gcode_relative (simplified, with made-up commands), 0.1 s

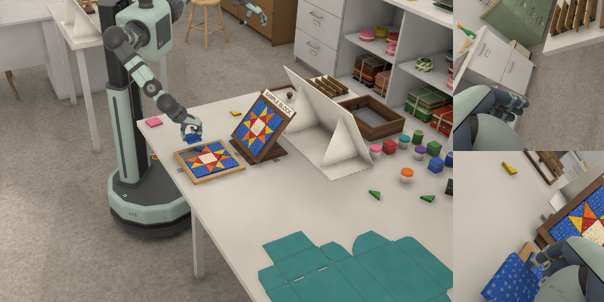R 452 -463 914, 0 1 -100, 69 72 1, 35, tips 13 6 105, 13 71 105, 6 37 56, -8 35 50. L 441 399 1051, -1 1 -100, -99 -17 1, 81, tips 13 10 103, 18 -89 104, 3 -89 105, -11 -90 102. Base. Camera 1079 -1881 1929, -27 77 -57, 94 33 0

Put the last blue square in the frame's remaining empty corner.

T1 G91 G1 X2.1 Y-16.4 Z-4.3 A0.0 B0.0 C0.0 S19.9
T2 G91 G1 X0.3 Y-0.3 Z0.0
